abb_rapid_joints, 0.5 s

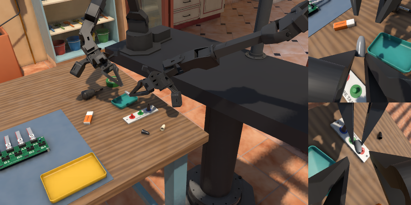R joints 21 20 107 59 54 16, 421 -180 102, -5 73 -68, 55 59 59, 27. L joints 65 47 69 -62 18 -136, 404 -130 71, 58 -59 -56, -81 -44 -39, 13. Camera 898 479 575, -57 -59 -57, -70 71 -4
T_ROB_R: MoveAbsJ [20.9,19.8,107.2,59.1,54.2,15.7], vmax, fine, tool0;
T_ROB_R: g_MoveTo 27.3;
T_ROB_L: MoveAbsJ [64.8,47.4,69.2,-62.4,18.2,-135.5], vmax, fine, tool0;
T_ROB_L: g_MoveTo 12.7;

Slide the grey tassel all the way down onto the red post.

T_ROB_R: MoveAbsJ [27.6,19.7,107.8,53.6,43.8,22.0], vmax, fine, tool0;
T_ROB_R: g_MoveTo 27.1;
T_ROB_L: g_MoveTo 2.6;
